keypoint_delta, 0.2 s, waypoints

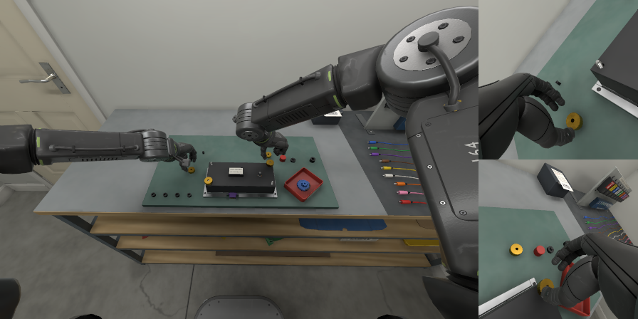R 105 442 409, 0 100 0, 86 0 50, 34, tips 13 16 104, 20 63 105, 5 62 105, -8 34 55, -18 33 48. L -176 498 413, 0 100 0, -27 0 -96, 34, tips 12 -16 104, 19 -62 105, 5 -63 106, -8 -33 56, -18 -33 49. Base. Head 0 49. Camera 558, 0 75 66, 100 0 0

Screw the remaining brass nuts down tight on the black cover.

R505492535511499485485499515t500500500i500500500m500500500r500500500l501500500 L500500500499500496502500504t500500500i500500500r500500500l500500499 B500500500 E500500
